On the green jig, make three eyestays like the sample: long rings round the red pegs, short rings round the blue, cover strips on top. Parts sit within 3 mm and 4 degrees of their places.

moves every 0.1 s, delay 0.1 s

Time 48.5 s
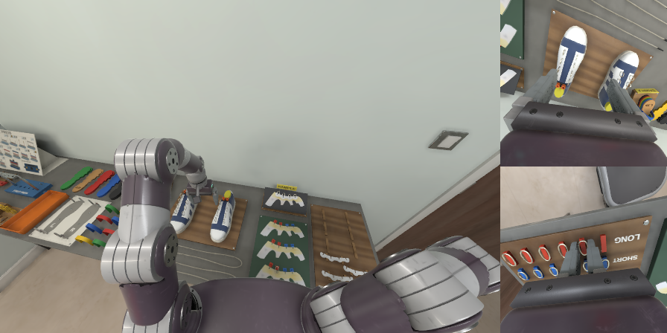C544 R600719275500600500402500519018e607592276 L451660360500600500400500502094e453554311

R499490499
R496485501500501500500
R492482504
R484483510500502500500
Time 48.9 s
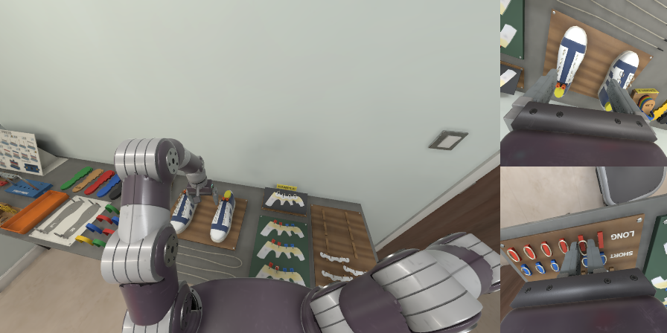C544 R599713276500600500402500520018e604586277 L451660360500600500400500502094e453554311

R474487517500504500500
R465491522500505500500
R460495525500505500500
R458498526501506500500
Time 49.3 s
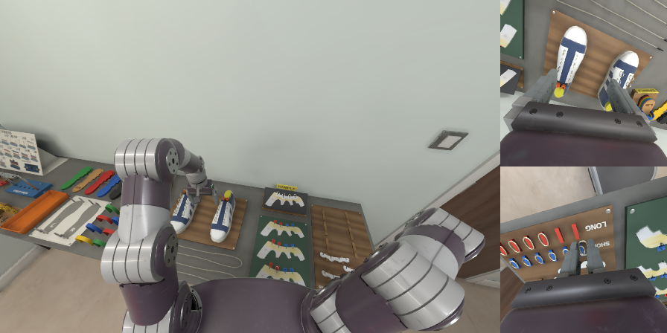C544 R585709285500600499404501527018e593583292 L451660360500600500400500502094e453554311

R456500525501506500500
R456500523501506501500
R456499521501506501500
R457499520501506501500
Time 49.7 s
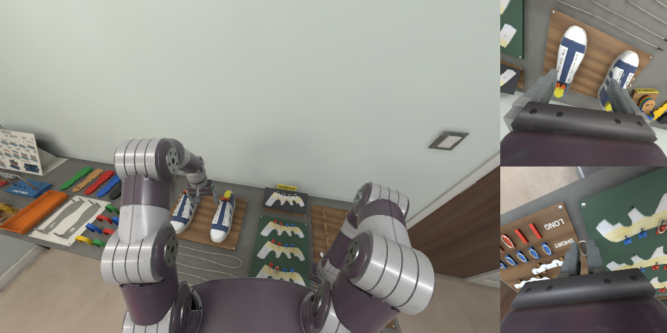C544 R566709296501600499407501536018e571584309 L451660360500600500400500502094e453554310

R457500520501505501500
R457500519501505501500
R456501517501506501500
R456502516501506501500
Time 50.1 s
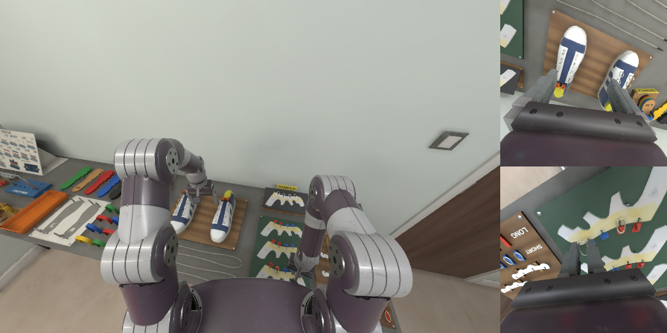C544 R547709304501600500410502543018e546583314 L451660359500600500400500502094e453554310

R457504515501506502500
R460507513500506502500
R465509509500505501500
R474509507501503501500
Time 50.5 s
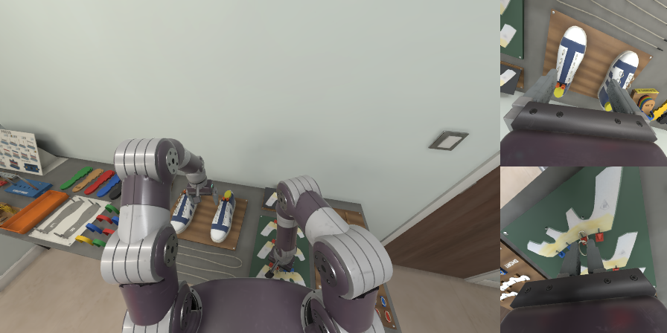C544 R530712310501600500414501551018e528585312 L451660359500600500400500502094e453554310

R483509504501502501500
R491508502
R497507501
R500507500500500501500
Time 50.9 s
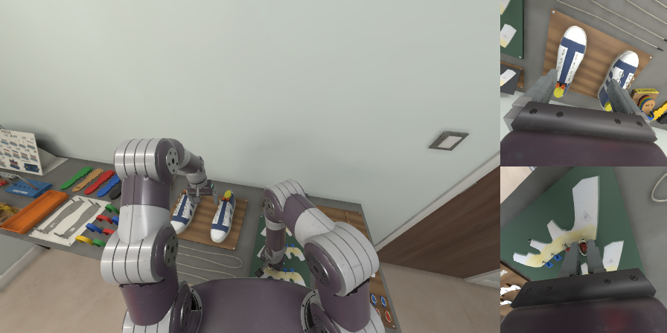C544 R525716311501600500415500552018e523589313 L451660359500600500400500502094e453554310

R500506500
R500505499
R500503499
R501502499
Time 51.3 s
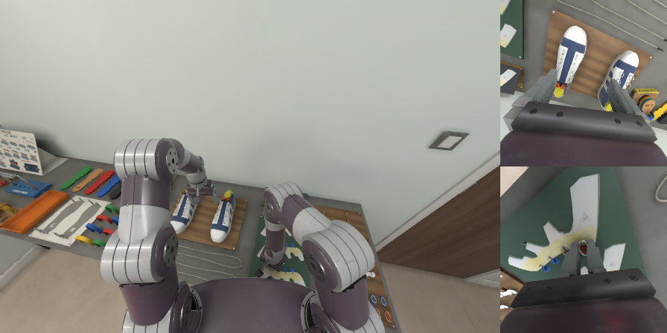C544 R524719311500600500415500553018e523591313 L451660359500600500400500502094e453554310

hold
hold
hold
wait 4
R501500499500500500504
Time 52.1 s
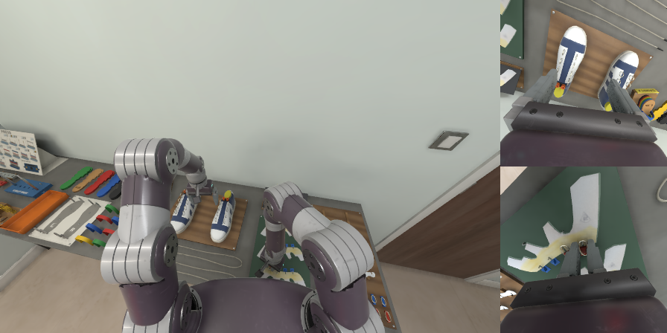C544 R525719311500600500415500553018e524592313 L451660359500600500400500502094e453554310

hold
hold
hold
R500496499
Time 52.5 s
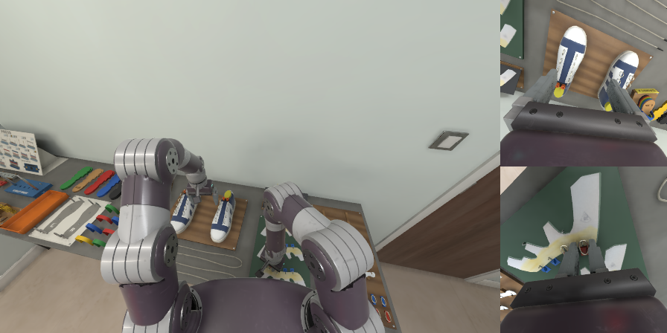C544 R525719311500600500415500553022e524592314 L451660359500600500400500502094e453554310

R500490499
R503484498
R508480498500499500500
R516480496500498500500
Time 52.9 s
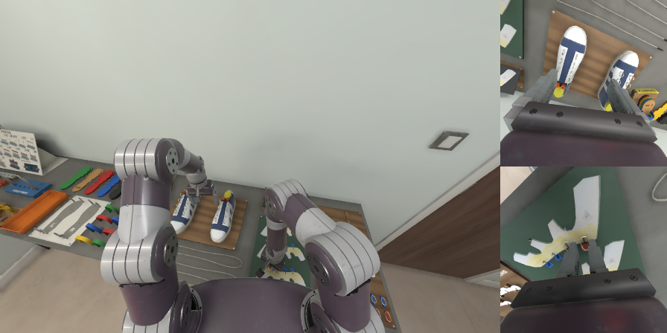C544 R526713311500600500415500552022e526586312 L451660359500600500400500502094e453554310

R526484493500497500500
R535490490500496500500
R540495488500495500500
R543498486500495499500
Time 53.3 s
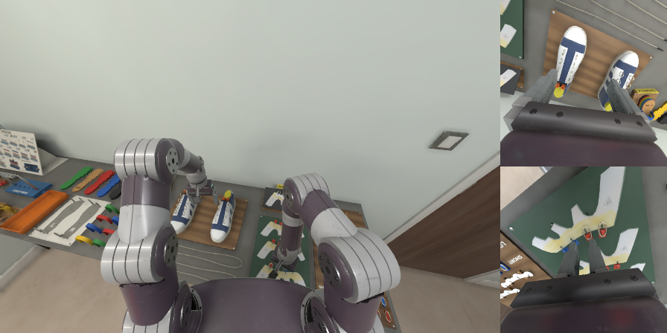C544 R540708307499600500412499547022e540581313 L451660360501600500400501502094e453554310

R544499484500495499500
R543500483500495499500
R543500482500495499500
R543500481500495499500
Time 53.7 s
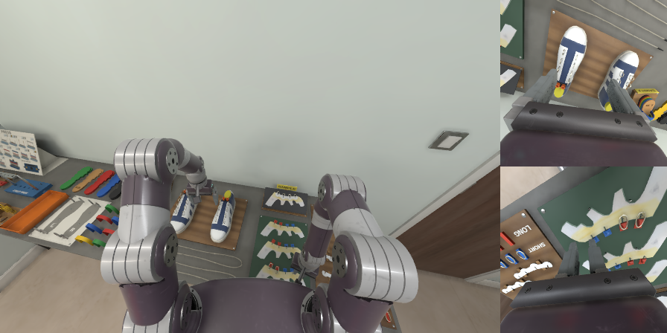C544 R559708300499600500408499540022e563582311 L451660359500600500400500502094e453554310

R543500480500495499500
R543500478500495498500
R543500478500494498500
R543500477499494499500
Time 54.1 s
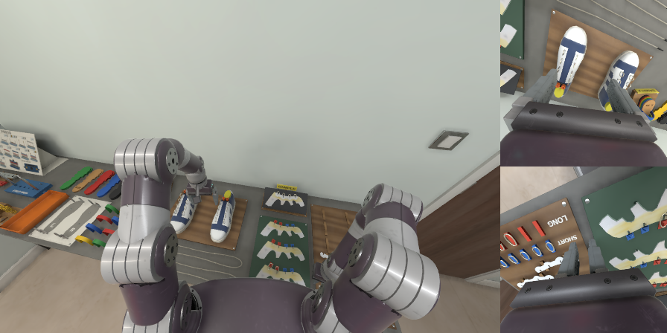C544 R578708292499600501405499532022e586582299 L451660360500600500400500502094e453554310

R543500476499495499500
R543502475499495499500
R543506474499495499500
R540509475500495499500
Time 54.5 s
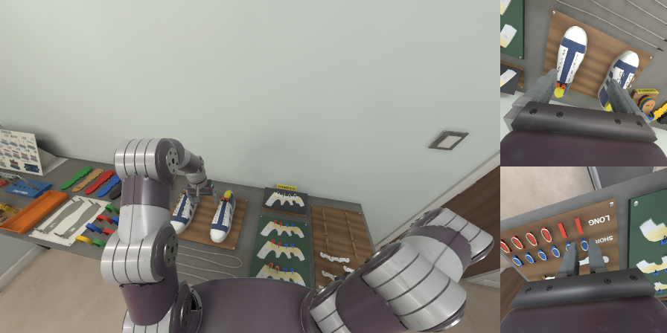C544 R597709281499600500403499525022e601582282 L451660360500600500400500502094e453554311

R534510478500496499500
R526509483499497499500
R518507488499498499500
R510504493
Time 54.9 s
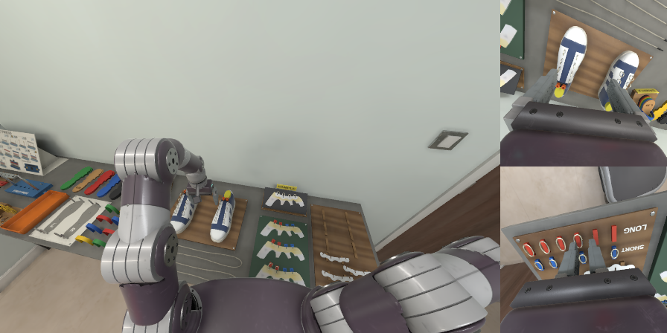C544 R609713273499600500402499520022e607586272 L451660360500600500400500502094e452554311

hold
hold
hold
hold
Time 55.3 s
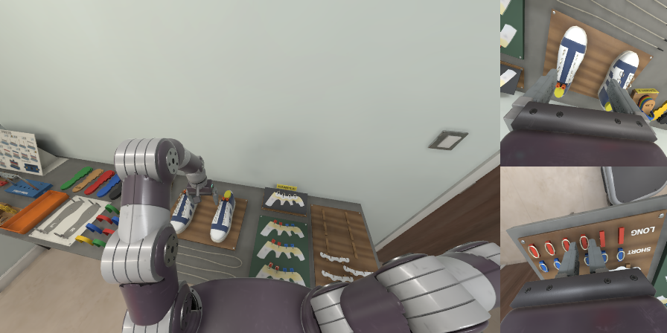C544 R610714273500600500402500520022e608587272 L451660360500600500400500502094e453554311

hold
R499499500
R498499500
hold
hold
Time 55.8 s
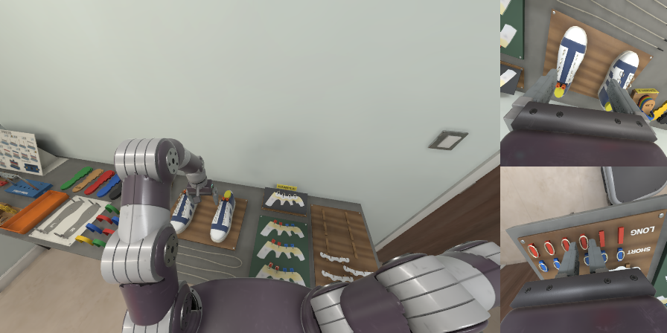C544 R610714273500600500402500520022e608586272 L451660360500600500400500502094e453554311

hold
R500503499
R500508499
R499510499
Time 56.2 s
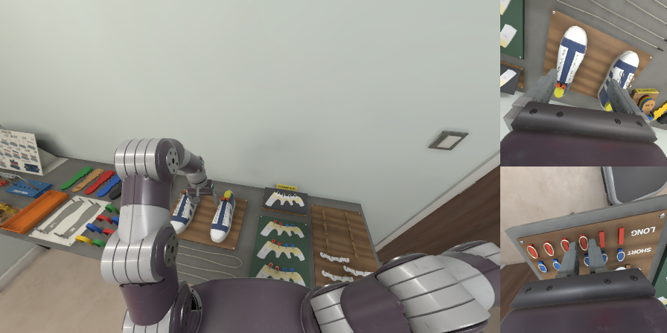C544 R610716273500600500402500520022e609588272 L451660360500600500400500502094e453554311

R499509500
R499506500
R499503499
R499501499
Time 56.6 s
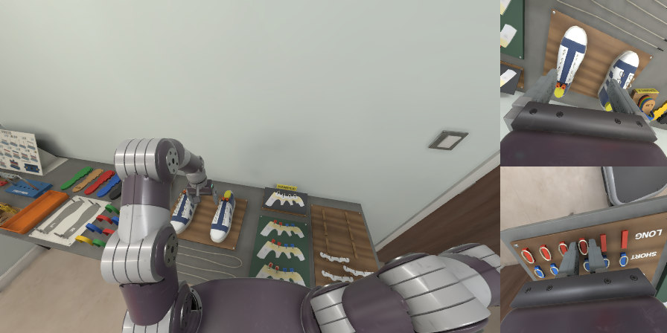C544 R609719273500600500402500520022e610592272 L451660360500600500400500502094e453554311

hold
hold
R500499499500499500494
hold
hold
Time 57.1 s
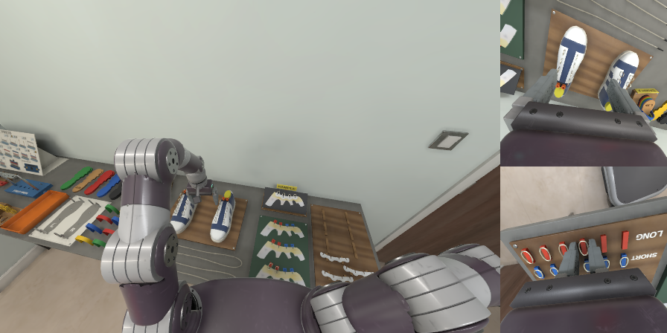C544 R610719273500600500402500519022e610592272 L451660360500600500400500502094e453554311

hold
hold
hold
R499498499
R499493499
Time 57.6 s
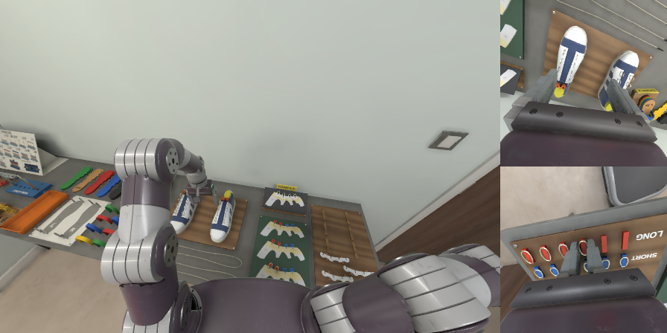C544 R610719273500600500402500519018e610592272 L451660360500600500400500502094e453554311

R498487500
R495483504
R488482508
R479485516500501500500
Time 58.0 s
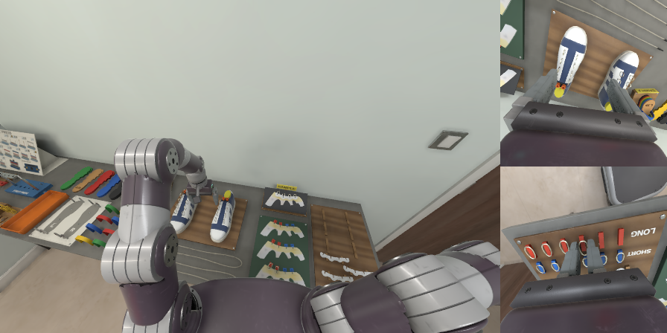C544 R608713274500600500402500519018e606585274 L451660360500600500400500502094e453554311

R471489524
R464493530500501500500
R460497532
R459499534501501500500
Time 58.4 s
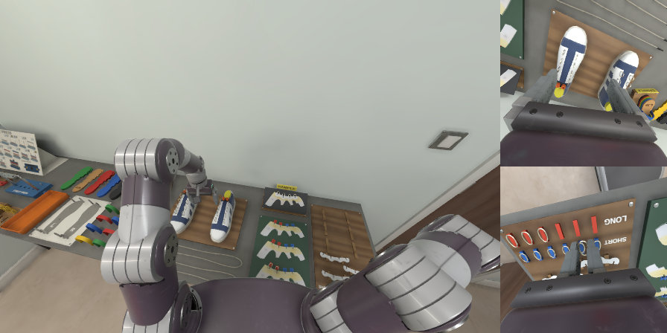C544 R595709286501600499402501521018e596582290 L451660360500600500400500502094e453554311

R458500534
R459499534501501501500
R459499534
R459500535501501501500
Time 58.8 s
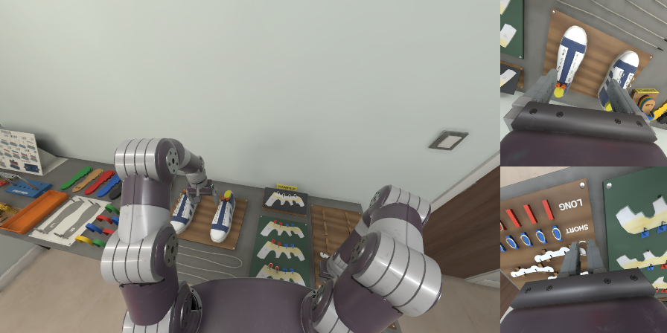C544 R577709301501600499402501522018e577582307 L451660360500600500400500502094e453554310

R459500535
R460500535501501501500
R460501536
R460503536501501501500
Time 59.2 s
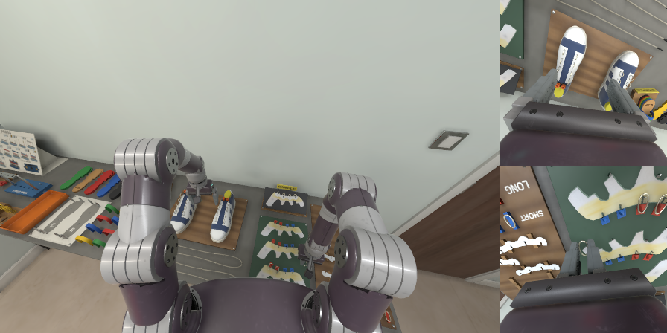C544 R559709316501600499403501523018e556582316 L451660359500600500400500502094e453554310

R460505536501501501500e464507519 Le500500502
R465507532e469510519
R472509527e475510515 Le500501502
R481509519501501500500e485510510
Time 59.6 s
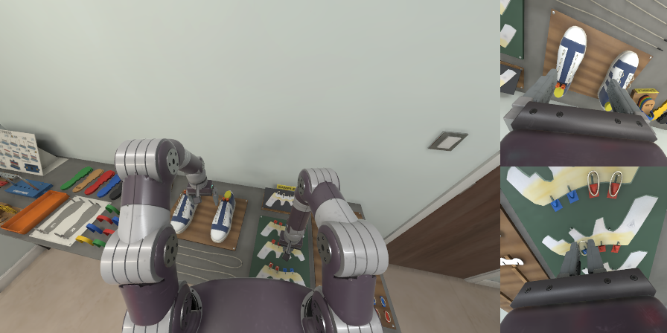C544 R543713330500600499403501524018e543587324 L451661359500600500400500502094e453555310

R488508512e489509507 Le500501501
R494507506e495509504
R499507502e498509501
R500506500e501508499
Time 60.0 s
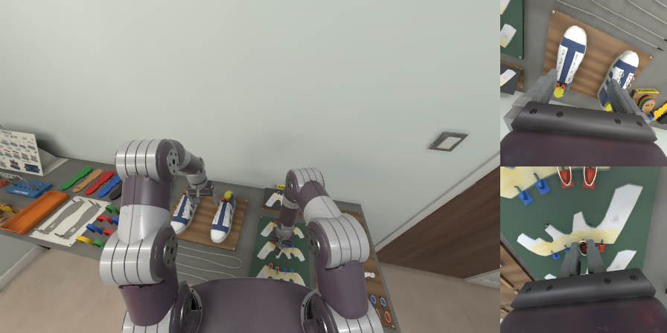C544 R538717334500600500403500525018e540590326 L451661359500600500400500502094e453554310

R500505500e501507498 Le500502499
R500504500
R501503499
hold
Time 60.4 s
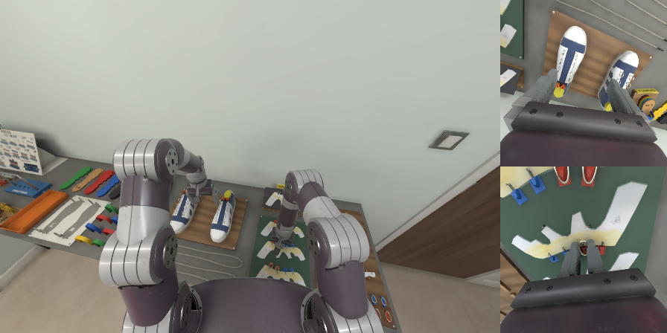C544 R538718335500600500403500525018e539591327 L451660359500600500400500502094e453554310

hold
hold
R500499499
R500499499500500500505
hold
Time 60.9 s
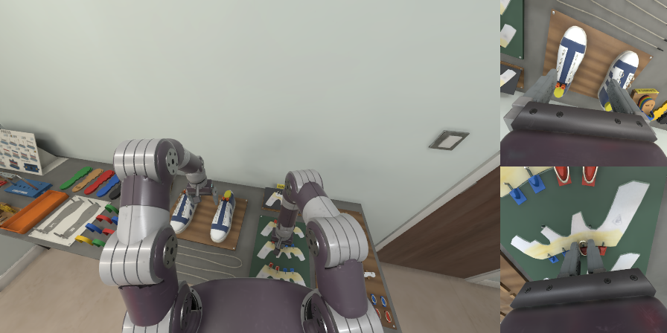C544 R538718335500600500403500525020e539591327 L451660359500600500400500502094e453554310

R500498499
R500493499
R501487499
R505484496
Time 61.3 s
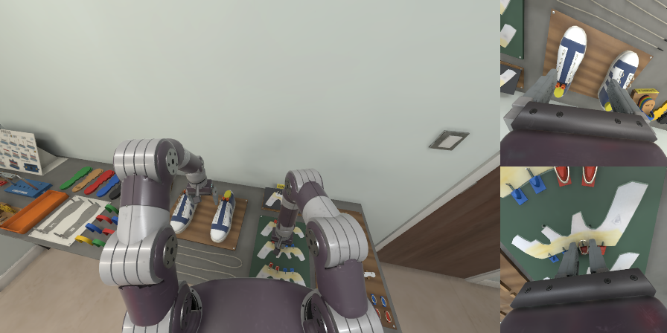C544 R538717335500600500403500525023e540589326 L451660359500600500400500502094e453554310

R511484490
R520487483500499500500
R528491475e526491486 Le500500501
R535495470e533495490
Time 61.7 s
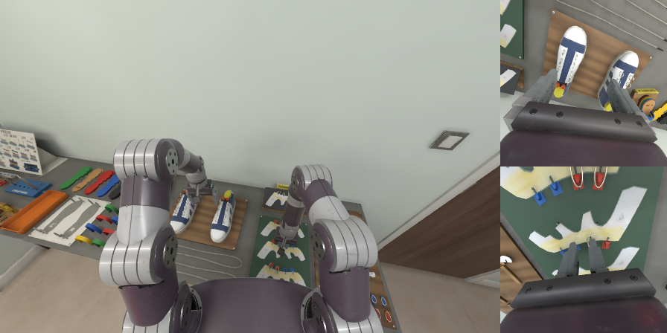C544 R545710330500600500403500524023e547583322 L451660359501600500400501502094e453554310

R539498467500499500500e539498494
R540500466e542501493
R540500466e545502489
R541500466500499499500
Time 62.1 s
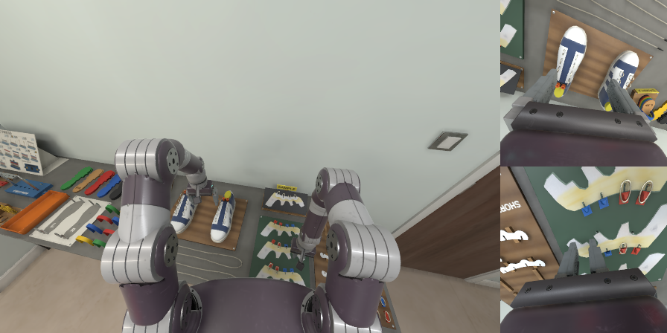C544 R562711316500600500403499524023e565584318 L451661359500600500400500502094e453554311

R541500466
R540500465499499499500
R540500466
R540500467
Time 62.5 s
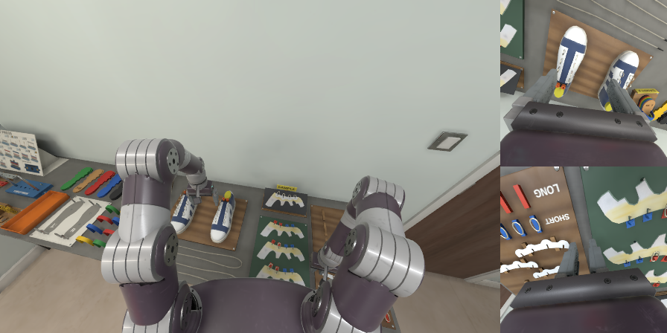C544 R579711302499600501402499522023e588585306 L451661359500600500400500502094e453554311

R541500467500499499500
R541501467
R541501467499499499500
R541503467
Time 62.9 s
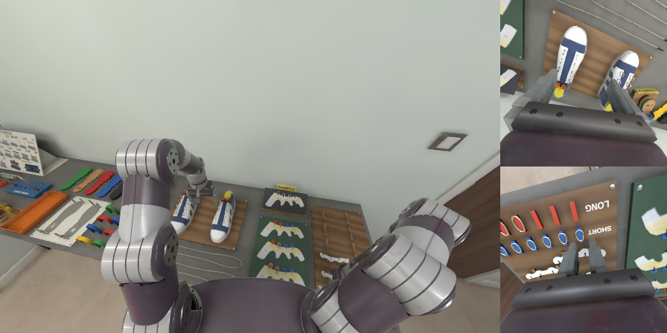C544 R597712288499600501402499521023e604585287 L451661360500600500400500502094e453555311

R540506468
R535508471499499499500
R529508476
R521508484
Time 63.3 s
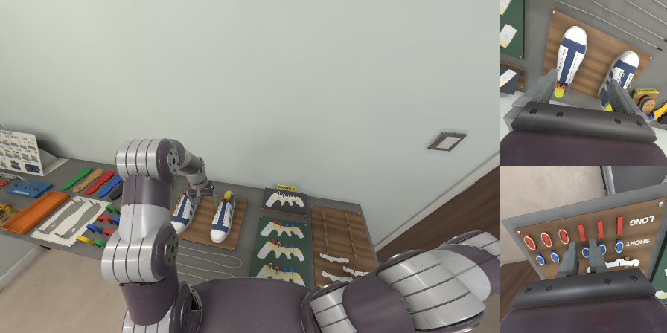C544 R614714275499600500402499519023e612588272 L451661360500600500400500502094e452555311

R513509491
R505509496
R501508498
R499506499
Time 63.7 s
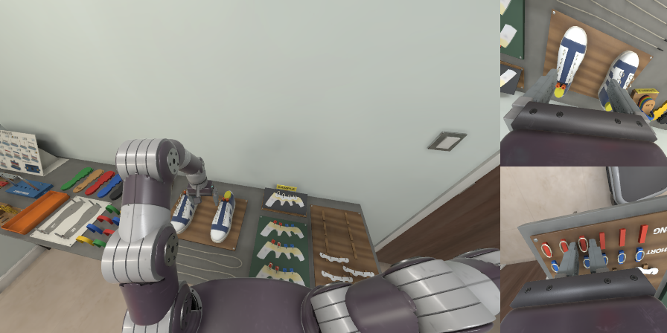C544 R618719271500600500402500519023e615592270 L451661360500600500400500502094e452555311

R499503499
R499501500
hold
hold
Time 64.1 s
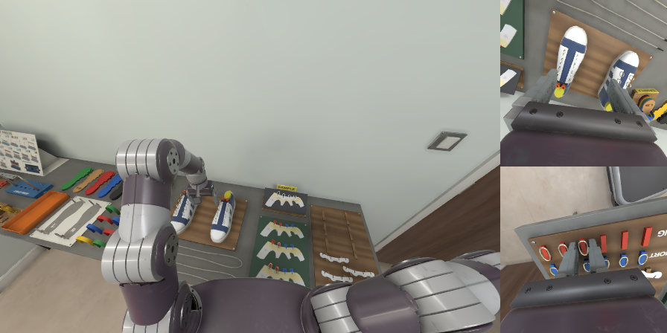C544 R618720271500600500402500519023e615593270 L451661360500600500400500502094e453555311

R500499499
R500499499500500500493
hold
hold
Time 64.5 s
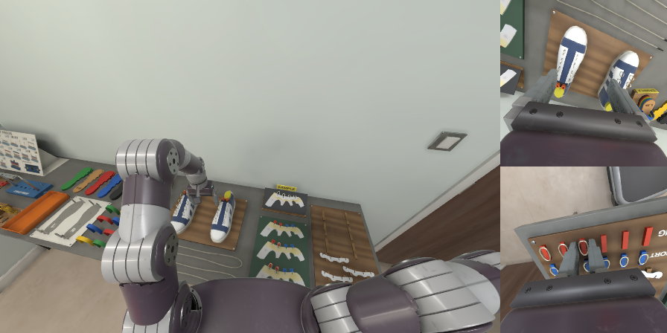C544 R619720271500600500402500519018e615593270 L451661360500600500400500502094e453555311

hold
R499498499
R499493499
R498487500
R494483503
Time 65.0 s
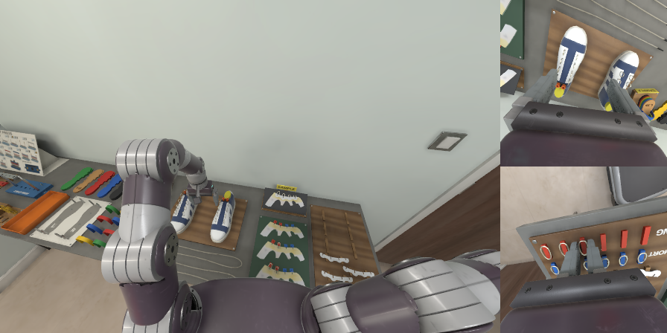C544 R618718271500600500402500519018e614590270 L451661360500600500400500502094e452555311

R488481507500501500500
R479484514500503500500
R471489521500504500500
R465494526501504500500
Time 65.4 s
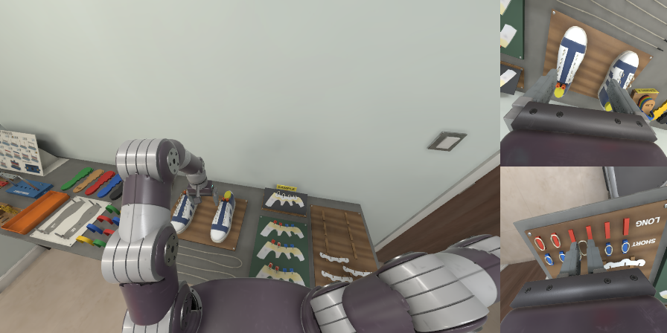C544 R610711277500600499403501523018e609584277 L451661360500600500400500502094e453555311

R461497528501504500500
R459498529500504501500
R459499530500505501500
R459500530501505500500
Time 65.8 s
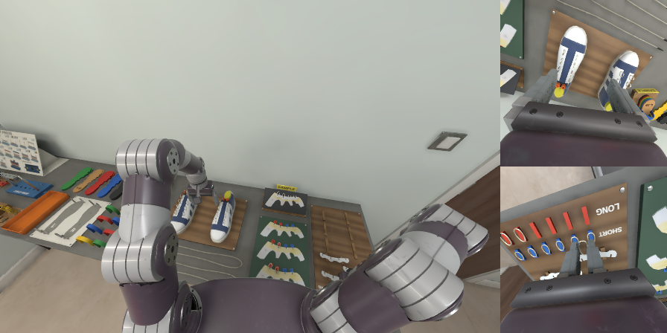C544 R593710291501600499404501530018e598583295 L451661360500600500400500502094e453555311

R458500530501505500500
R459499530501504501500
R460499530501504501500
R460500530501505501500
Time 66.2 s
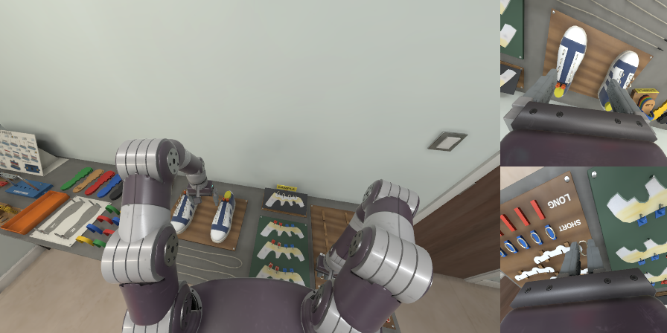C544 R576710304501600499407501536018e579584311 L451661360500600500400500502094e453554311

R459500531501505501500
R459499531501505501500
R460499531501505501500
R460500532501504501500
